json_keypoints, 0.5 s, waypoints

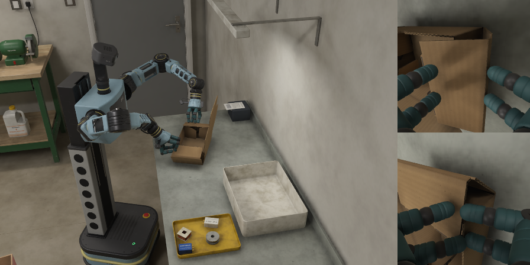R 424 -72 65, 59 11 -80, -80 -1 -60, 4, tips 19 -16 108, 19 4 103, -19 8 105, -19 -5 100. L 464 172 92, 1 -54 -84, 5 84 -54, 51, tips 19 32 116, 19 -35 118, -19 -35 118, -19 32 116. Base. Camera 904 -1667 1222, -18 83 -53, 98 20 -2
{"right": {"points": [352.9, -85.5, 160.6, 433.9, -71.7, 72.3, 414.5, -72.0, 57.8], "thumb": [18.6, -16.1, 108.0], "index": [18.6, 4.5, 103.2], "middle": [-18.6, 7.9, 104.7], "ring": [-18.6, -4.9, 100.1]}, "left": {"points": [463.0, 236.6, 192.8, 466.0, 201.6, 72.8, 462.7, 142.2, 110.8], "thumb": [18.6, 32.0, 115.5], "index": [18.6, -34.8, 117.6], "middle": [-18.6, -35.0, 117.6], "ring": [-18.6, 31.9, 116.0]}, "base": [0.0, 0.0, 0.000]}

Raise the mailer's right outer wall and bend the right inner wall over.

{"right": {"points": [358.4, -85.0, 148.4, 446.1, -71.6, 65.9, 420.4, -71.9, 45.2], "thumb": [18.6, -14.5, 107.9], "index": [18.6, 14.6, 107.8], "middle": [-18.6, 13.5, 107.2], "ring": [-18.6, -13.7, 108.0]}, "left": {"points": [521.7, 313.9, 249.6, 553.8, 250.2, 147.4, 501.6, 216.3, 174.6], "thumb": [18.5, 31.7, 116.0], "index": [18.6, -32.3, 115.6], "middle": [-18.6, -32.6, 116.0], "ring": [-18.6, 31.8, 116.0]}, "base": [0.0, 0.2, 0.001]}
